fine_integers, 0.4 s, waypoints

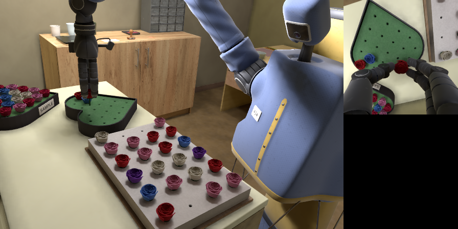R 752 -135 916, 0 2 -100, -3 100 2, 28, tips 0 -26 176, 15 25 178, -15 25 178. Base. Camera 750 730 1256, -28 -85 -44, -96 28 8
75233,-13513,91572,492,-31383,-381,2817,0,-2604,17616,1517,2461,17762,-1517,2464,17785,0,0,0

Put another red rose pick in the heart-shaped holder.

75838,-14477,90863,303,-31403,-341,1338,0,-1930,17398,1517,1915,17620,-1517,1936,17651,-6,11,2
